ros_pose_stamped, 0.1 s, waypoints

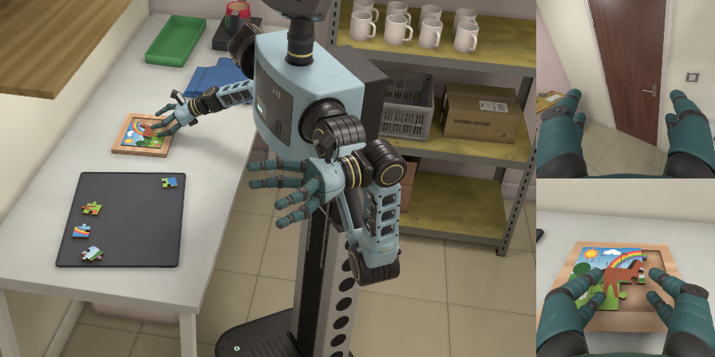R 197 -660 50, 73 -44 -52, -49 -87 4, 59, tips 19 -38 131, 19 38 131, -19 38 131, -19 -37 131. L 359 472 627, 99 -8 -7, -9 -99 -12, 112, tips 19 66 131, 19 -66 131, -19 -66 131, -19 66 131. Base. Camera 802 1316 1381, -37 -71 -60, -90 43 4
right_pose: {position: {x: 0.1967, y: -0.6597, z: 0.0503}, orientation: {x: 0.846, y: -0.214, z: 0.468, w: 0.142}}
right_gripper: {position: 0.0593}
right_thumb: {thumb_x: 0.0186, thumb_y: -0.0378, thumb_z: 0.1310}
right_index: {index_x: 0.0186, index_y: 0.0376, index_z: 0.1308}
right_middle: {middle_x: -0.0186, middle_y: 0.0380, middle_z: 0.1312}
right_ring: {ring_x: -0.0186, ring_y: -0.0371, ring_z: 0.1305}
left_pose: {position: {x: 0.3589, y: 0.4724, z: 0.6267}, orientation: {x: -0.728, y: 0.073, z: -0.682, w: 0.013}}
left_gripper: {position: 0.1117}
left_thumb: {thumb_x: 0.0186, thumb_y: 0.0661, thumb_z: 0.1310}
left_index: {index_x: 0.0186, index_y: -0.0661, index_z: 0.1310}
left_middle: {middle_x: -0.0186, middle_y: -0.0661, middle_z: 0.1310}
left_ring: {ring_x: -0.0186, ring_y: 0.0661, ring_z: 0.1310}
base: {forward: 0.0000, left: 0.0000, turn_left: 0.000}

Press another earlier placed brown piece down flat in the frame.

right_pose: {position: {x: 0.1968, y: -0.6607, z: 0.0534}, orientation: {x: 0.849, y: -0.212, z: 0.462, w: 0.145}}
right_gripper: {position: 0.0598}
right_thumb: {thumb_x: 0.0186, thumb_y: -0.0380, thumb_z: 0.1310}
right_index: {index_x: 0.0186, index_y: 0.0380, index_z: 0.1308}
right_middle: {middle_x: -0.0186, middle_y: 0.0380, middle_z: 0.1315}
right_ring: {ring_x: -0.0186, ring_y: -0.0381, ring_z: 0.1311}
left_pose: {position: {x: 0.3595, y: 0.4707, z: 0.6274}, orientation: {x: -0.728, y: 0.074, z: -0.681, w: 0.014}}
base: {forward: 0.0005, left: 0.0007, turn_left: 0.000}
